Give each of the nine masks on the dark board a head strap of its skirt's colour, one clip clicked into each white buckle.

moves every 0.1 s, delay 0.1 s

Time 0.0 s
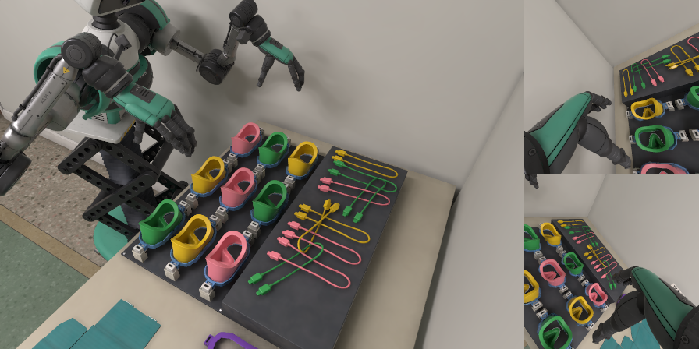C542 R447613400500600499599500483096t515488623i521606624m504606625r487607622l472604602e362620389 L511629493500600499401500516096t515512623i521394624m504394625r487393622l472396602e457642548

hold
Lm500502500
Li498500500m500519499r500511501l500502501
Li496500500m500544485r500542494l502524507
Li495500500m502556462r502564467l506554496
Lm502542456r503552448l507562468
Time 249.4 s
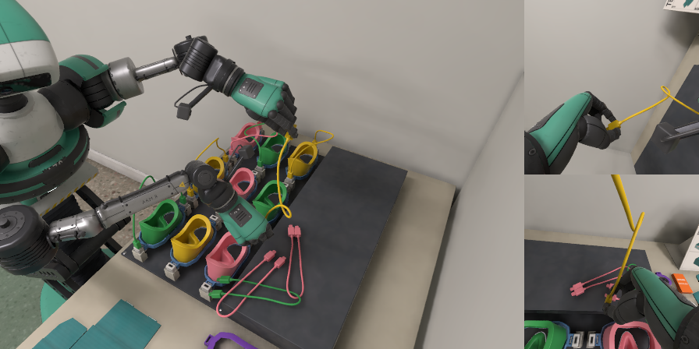C542 R497664382524591535567511427004t516533624i516559625m507545563r490543556l478542551e393625344 L510605400558581512436536568003t516465624i516440625m507455563r490457556l478458551e452606489

R470495473492488501500 L491529523495490521500
R462493467490485500500e468494455 L488537529494489527500
R457493465490484500500e461493454 L484543531493489528500
R457495469491485500500 L479545527494491525500
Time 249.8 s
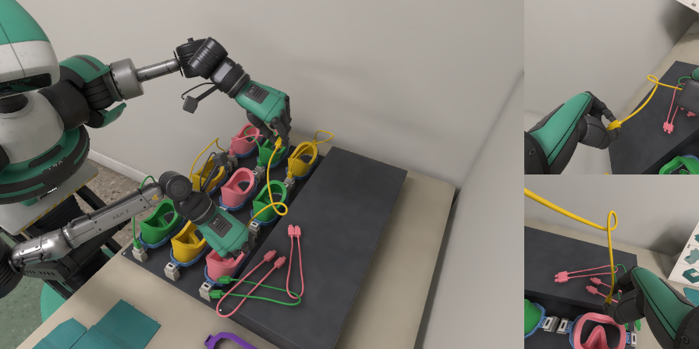C542 R484663370517595527579503439004t516533624i516559625m507545563r490543556l478542551e381623328 L505620411527596510419517556003t516465624i516440625m507455563r490457556l478458551e451611495

R461498476493488500500 L473546519495494520500
R466502484495493500500 L465548508497497513500e494515521
R470504490498496500500 L460549500498498507500e494513518
R472506495499498500500 L456548495
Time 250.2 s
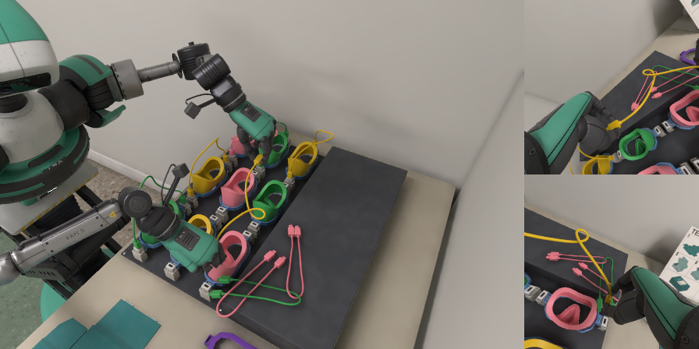C542 R469663362515596522586498449004t516533624i516559625m507545563r490543556l478542551e368623317 L491639415507600506414503551003t516465624i516440626m507455563r490457556l478458551e449617504

R473507497 L455548493500500502500t500488496i502514495
R475506499 L454546491
R478506502 L455545489500500502500
R482505504500499501500e490498495 L459540488
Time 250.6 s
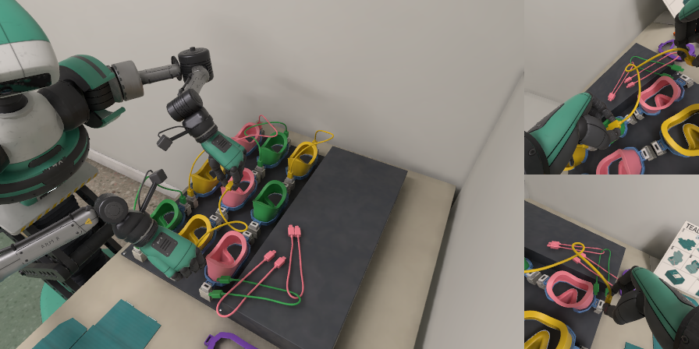C542 R459666362515596522586498449004t516533624i516559625m507545563r490543556l478542551e361625313 L473658411505600505414502550003t516466624i516440625m507455563r490457556l478458551e448623506

R485504504 L465534488
R490502503 L474524491
R494502503 L483516494500500501500
L492507497e501499496
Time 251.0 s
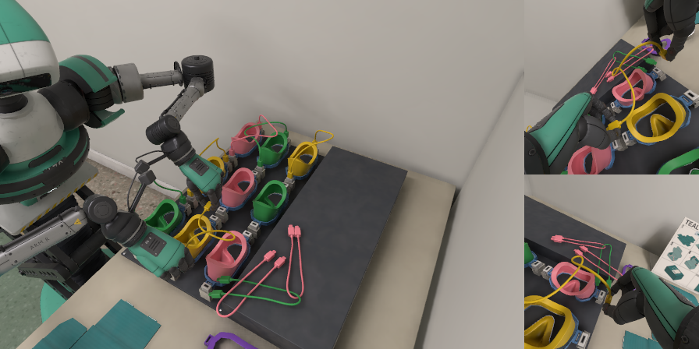C542 R455667363514597522587498450004t516533624i516559625m507545563r490543556l478542551e358624312 L462669407504600505413501550003t516466624i516440625m507455563r490457556l478458551e450627502

R499500501 L497502499
hold
hold
hold
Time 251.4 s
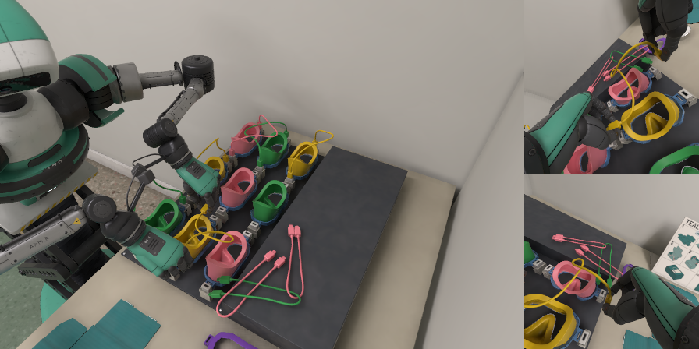C542 R455668363514597522587498450004t516533624i516559625m507545563r490543556l478542551e358624312 L461670407504600505414501550003t516466624i516440625m507455563r490457556l478458551e450626502

hold
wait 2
L501499500
hold
L500500500
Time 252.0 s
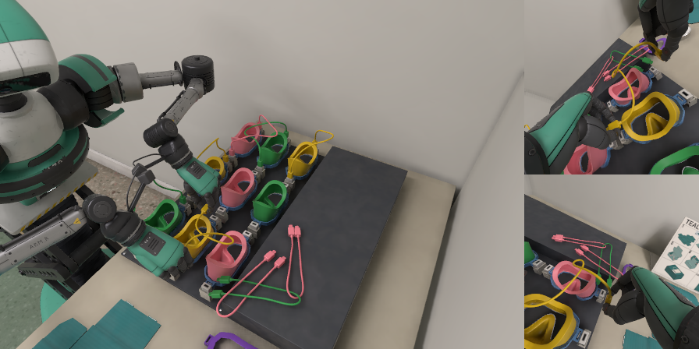C542 R455667363514597522587498450004t516533624i516559625m507545563r490543556l478542551e358624312 L462669407504600505413501550003t516466624i516440625m507455563r490457556l478458551e450626502

hold
hold
L500503501t501490497i502511496
L500506502t501492498i501509497
Rt502512496 L500510503t501493498i501508497
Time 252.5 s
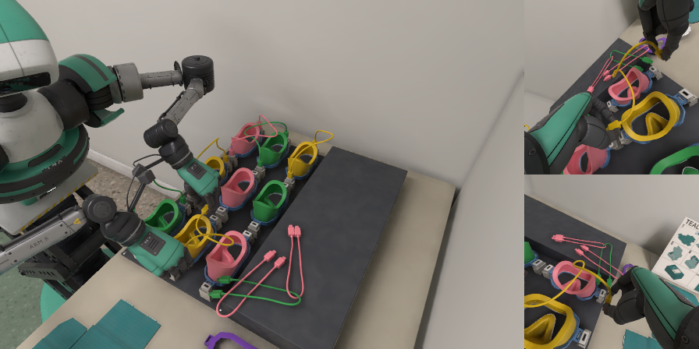C542 R455667363514597522587498450004t516533624i516559625m507545563r490543556l478542551e358624312 L462671407504600505413501550004t516466624i516440625m507455563r490457556l478458551e449627503

L500511503t500494499i500507498m500500501r500501501
L499512501i501506498m500501502l500500501
L499511500i501506499r500501502l501501501
L498511498i501505499m500501502l501501502
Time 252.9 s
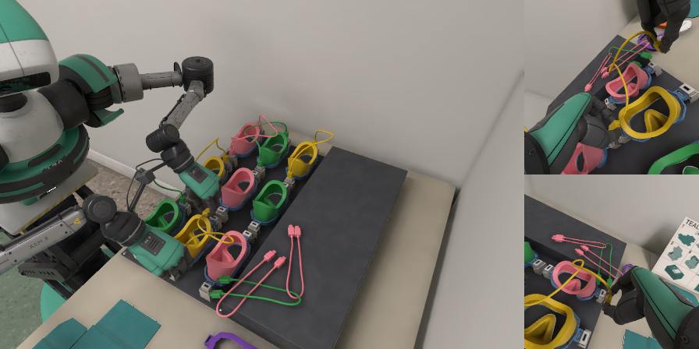C542 R455667363514597522587498450003t516533624i516559625m507545563r490543556l478542551e358624312 L462675408504600505413501550004t515467625i516440625m507456564r490458557l478459552e449629503

L498509496t501494499m500500502r500500502
L497507495
L497504496m500500502r500501502l500500501
L498502498
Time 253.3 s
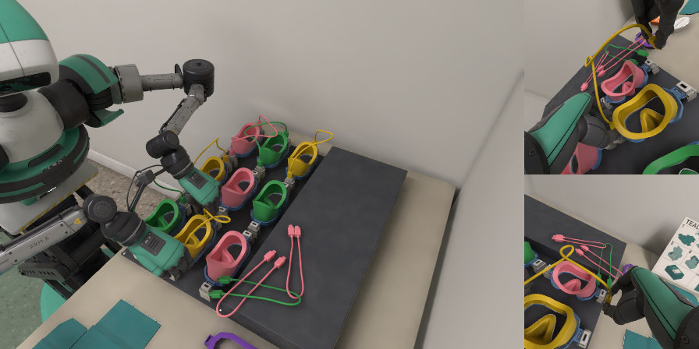C542 R455667363514597521587498450003t516533624i516559625m507545563r490543556l478542551e358624312 L461678407504600505413501550004t514467625i516439626m507456566r490458559l479459553e449630502

L498502498t501493498
hold
hold
hold
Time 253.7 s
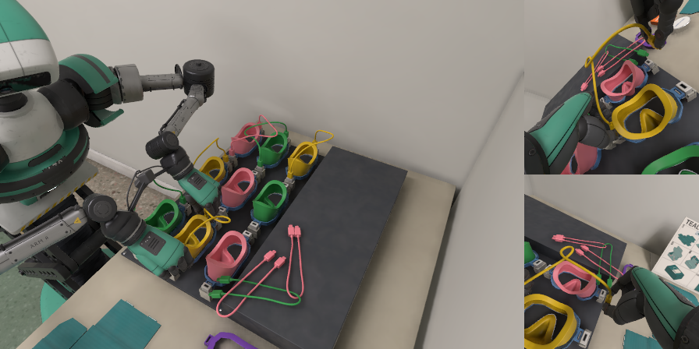C542 R455667364514597521587498450003t516533624i516559625m507545563r490543556l478542551e358624312 L461678407504600505413501550004t514466625i515439626m507456567r490459560l478459554e449630502

L499500499t502490497i501510497
L499500500t502485495i502514495m500500499r500499499l500500499
L501498503t503485495m500499498r500499498l500500498
R498500500 L504497507499500501500m500500497r500499497l500499498
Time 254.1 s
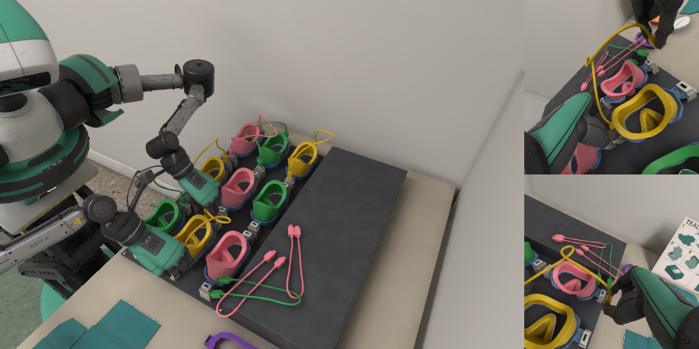C542 R455668363514597522587498450003t516533624i516559625m507545563r490543556l478542551e358624312 L461678407504600505413501550002t514465624i515440625m507456566r490458559l478459553e449630502

R494503503501500499500 L508495514492500504500t502488496i502512496m500500497
R489507507502501498500 L510495519486499508500m500499498r499499498l500499499
R483511511504501497500 L510495520482499511500t502487496i502513496
R480513513505501497500 L509496517482499510500
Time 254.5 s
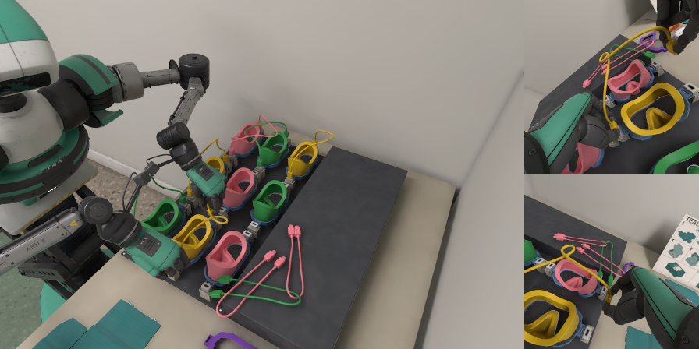C542 R451670366517596524586498449003t516533624i516559625m507545563r490543556l478542551e355626311 L465676413495599490413501549003t514466624i516440625m507455563r490457556l478458551e442629516

R478515513506501497500 L506498510487500507500t502486496
R479514512506501497500 L503498504i502514496
R483512509505501497500
R488509507503500498500
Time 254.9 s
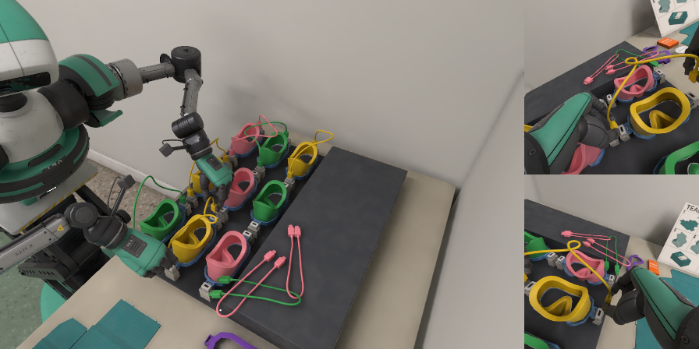C542 R443675371521593531585498448003t516533624i516559625m507545563r490543556l478542551e349631309 L466676415489597478413501550003t514465625i515440626m507455563r489457556l478458551e437628523

hold
R498501502
hold
L499500500
hold
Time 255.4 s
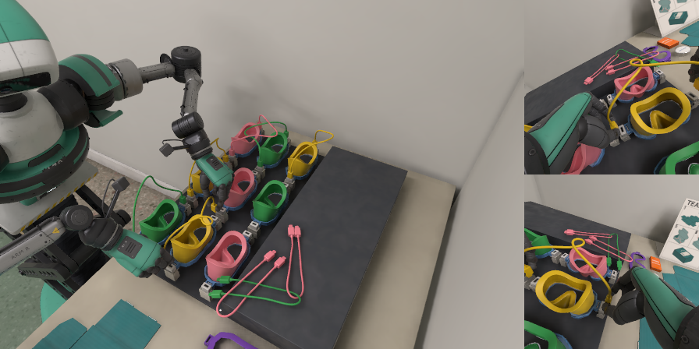C542 R442677372522592532586498448003t516533624i516559625m507545563r490543556l478542551e348632309 L466676415489597479413501549003t514466625i515440626m507455563r489457556l478458551e437628522

hold
hold
R500500499
L500500500
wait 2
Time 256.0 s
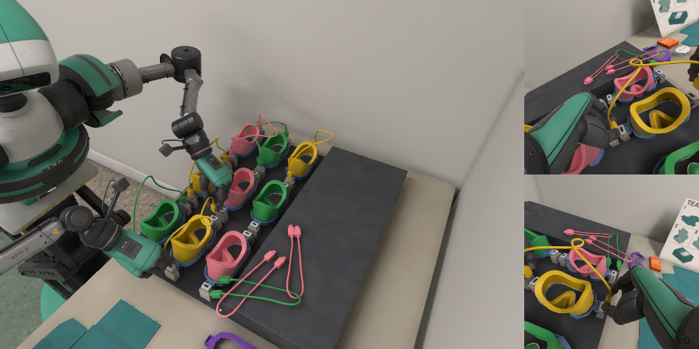C542 R442677372522592532586498448003t516533624i516559625m507545563r490543556l478542551e348632308 L466676415489597479413501549003t514466625i515440626m507455563r489457556l478458551e437628522

R500501502 L498501499499499499500
R501503503501499499500 L497502497498498498500
R502505505 L497504496498497497500
R502507505501499499500 L498505495499498497500
R501507504 L498505497
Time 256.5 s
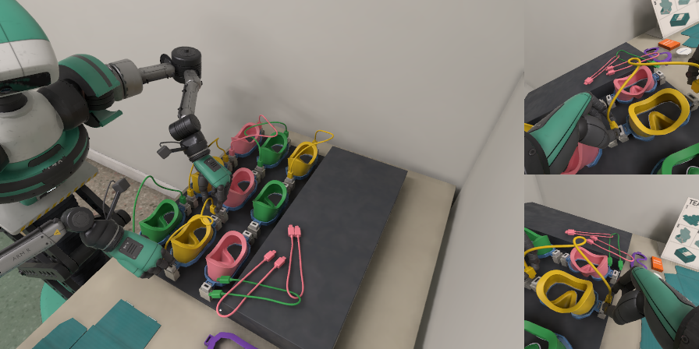C542 R442678373522592533586498449003t516533624i516559625m507545563r490543556l478542551e349633309 L465677414492597476412505547003t514466625i515440626m507455563r489457556l478458551e438629522

R501506501 L499505499500499499500
R500505500 L499505500
R500505501e502499500 L499505500
R500505501 L500504500
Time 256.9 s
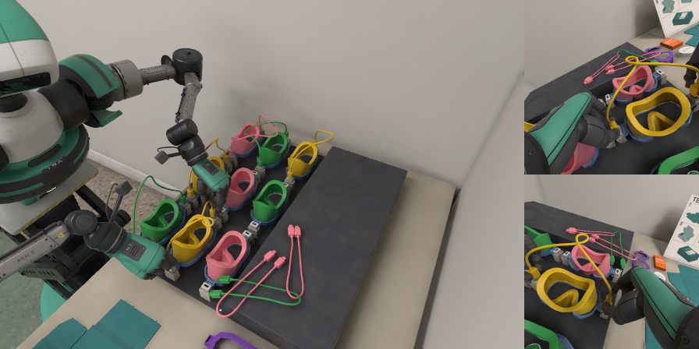C542 R443681374522591534586497450003t516533624i516559625m507545563r490543556l478542551e349634309 L465679413494597476411506546003t515465625i515440626m507455563r489457556l478458551e438630521

R500504500 L500504500
L500504500
hold
hold
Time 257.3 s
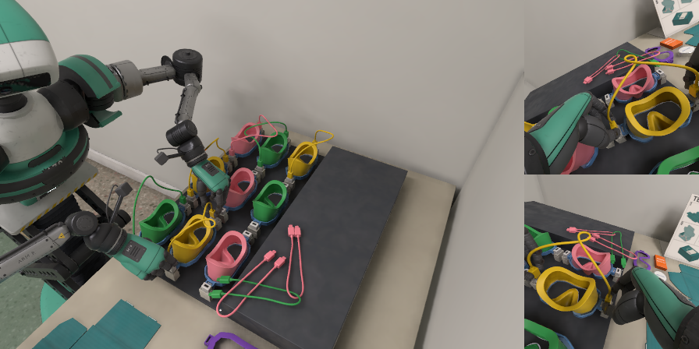C542 R443681374523591534586497450003t517534624i516559625m507545563r490543556l478542551e349633309 L465679413494597476411506546003t515465625i515440626m507455563r489457556l478458551e438630521

hold
R500504500498500501500t500514496i502486495 L501504501t501483494i503517493
R499504500495500502500t501521492i503479491 L501505502t502476491i504524490
R499506501492501503500t501522492i504478491 L501506502500499500500t502475490i504524489
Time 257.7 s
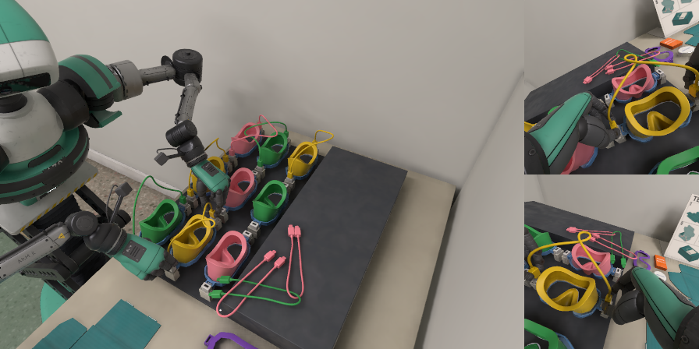C542 R443681374523592532586496450003t517534624i516559625m507545563r490543556l478542551e350633309 L465680413494597476411506546003t515465625i516440626m507455563r489457556l478458551e438630521

R499507501491501503500i504477490 L501507502500498500500
R499507501492501503500 L501507502i498523489
R500507499493501503500 L501508501
R500508499495501502500 Lt504475490
